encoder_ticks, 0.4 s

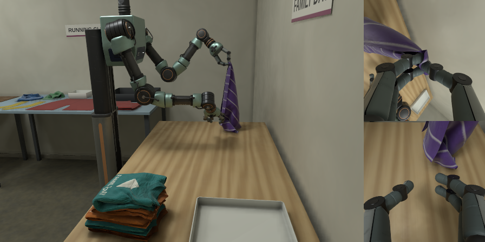R joints 14 -4 75 43 -76 2, 541 -37 107, 21 72 -66, 98 -18 11, 35, tips 0 -27 146, 12 26 147, -12 26 147. L joints 31 -10 112 10 -100 159, 627 121 421, 65 -33 -69, 60 -33 73, 0, tips 0 3 141, 12 -7 144, -12 -7 144. Torso joints 856. Base. Camera 447 -1613 565, -6 96 -28, 100 5 -3
2203,2000,2898,2542,1183,2065,35,0,-27,146,12,26,147,-12,26,147,2401,1937,3323,2163,909,3861,0,0,3,141,12,-7,144,-12,-7,144,856,0,0,2048

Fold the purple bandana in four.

2220,1985,2820,2638,1254,2018,36,0,-26,146,12,25,147,-12,26,147,2419,1925,3310,2184,890,3868,0,0,-11,133,12,6,138,-12,7,137,856,0,0,2048
